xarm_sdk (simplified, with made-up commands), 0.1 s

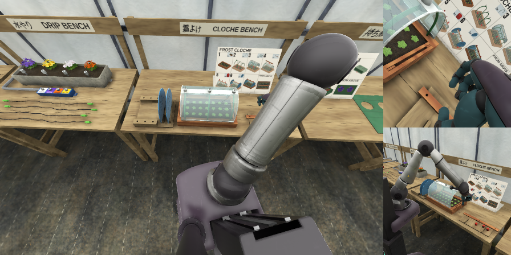R 405 -354 158, 0 1 -100, 100 5 0, 22, tips 17 22 106, 17 73 108, 6 44 74, -10 40 66, -21 39 60. Base. Camera 7 138 787, 50 -11 -86, -21 -98 0
arm.set_servo_cartesian([405.2, -354.2, 157.8, 179.9, -0.4, 92.6])
arm.set_gripper_position(192)
arm.move_thumb(16.6, 21.5, 106.4)
arm.move_index(16.5, 72.7, 107.6)
arm.move_middle(6.0, 43.6, 74.4)
arm.move_ring(-9.7, 40.4, 66.0)
arm.move_little(-21.3, 39.0, 59.7)
base.move(0.0, 0.0, 0.0)

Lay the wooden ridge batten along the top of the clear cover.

arm.set_servo_cartesian([410.1, -417.3, 119.0, 180.1, 0.1, 85.1])
arm.set_gripper_position(190)
arm.move_thumb(16.5, 21.7, 106.6)
arm.move_index(16.5, 72.9, 107.2)
arm.move_middle(6.0, 43.7, 73.8)
arm.move_ring(-9.8, 40.6, 65.8)
arm.move_little(-21.5, 39.1, 59.4)
base.move(0.1, -0.1, 0.0)
